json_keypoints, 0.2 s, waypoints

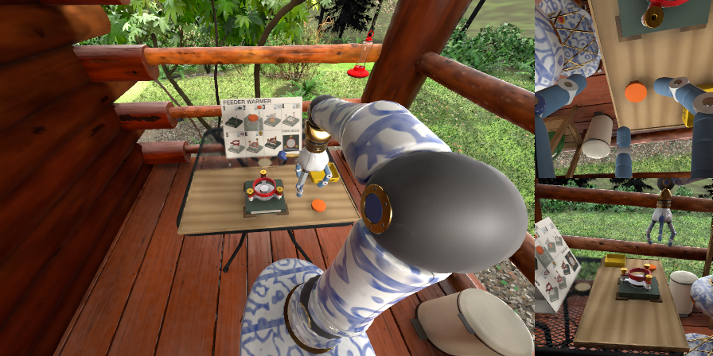R 388 -67 929, 0 0 -100, 71 -70 0, 79, tips 0 -53 147, 39 22 147, -39 22 147. Camera 18 137 1378, 68 -12 -73, -18 -98 0
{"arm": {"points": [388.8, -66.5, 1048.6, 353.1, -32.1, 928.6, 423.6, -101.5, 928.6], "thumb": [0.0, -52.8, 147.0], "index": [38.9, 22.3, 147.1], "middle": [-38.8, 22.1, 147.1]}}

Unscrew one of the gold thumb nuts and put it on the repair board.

{"arm": {"points": [422.7, -24.3, 1035.3, 427.2, 11.2, 915.4, 418.1, -58.8, 915.1], "thumb": [0.0, -35.9, 147.0], "index": [27.9, 16.2, 147.0], "middle": [-27.8, 16.1, 147.0]}}
